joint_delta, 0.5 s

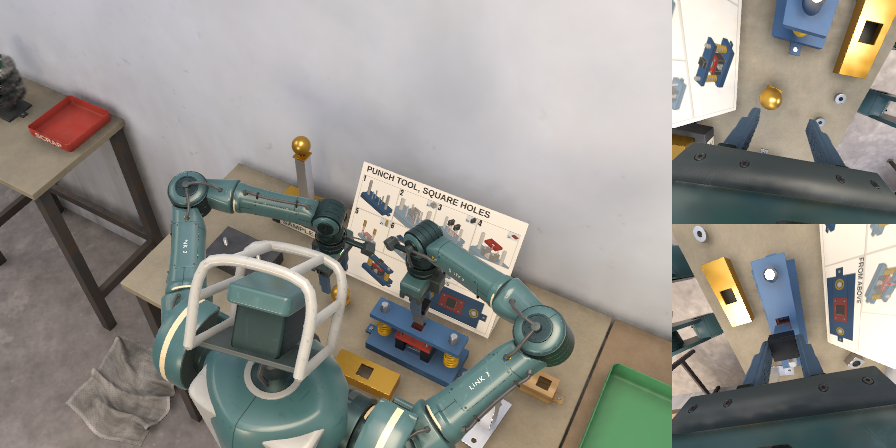R joints 123 31 -108 107 -63 83 -19, 401 -99 198, -1 -2 -100, 100 -1 -1, 34. L joints 111 37 -102 113 105 -85 -17, 401 120 150, 1 0 -100, -100 1 -1, 65. Torso joints 317. Base. Camera -396 -442 1429, 55 38 -75, 52 -85 -5

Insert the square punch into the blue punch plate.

R482492492508482478513466 L500499501498501500500500
